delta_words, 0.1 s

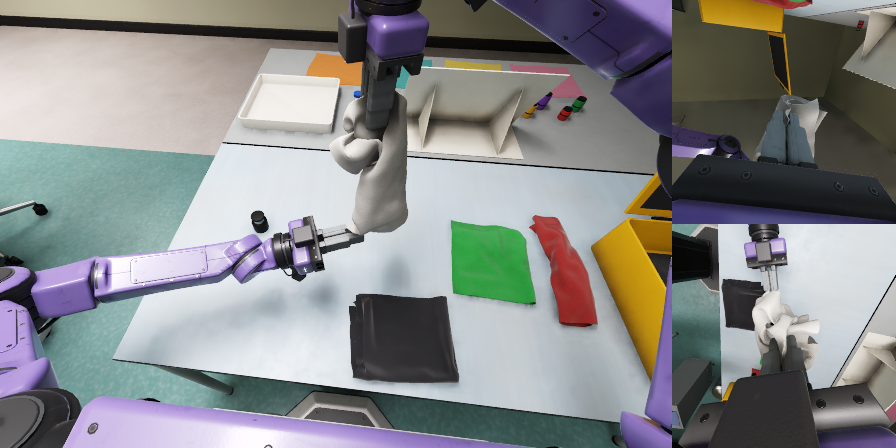R 50 234 343, 0 100 0, -29 0 96, 8. L 39 468 312, 97 -11 20, -21 -7 98, 6. Base. Head 6 54. Camera 684, 0 81 58, 100 0 0

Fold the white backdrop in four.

R right 16 down 6 away 7 cw 8 close 3 L left 23 up 14 away 16 tipaway 2 cw 2 tipleft 6 close 6 B500500500 E500500
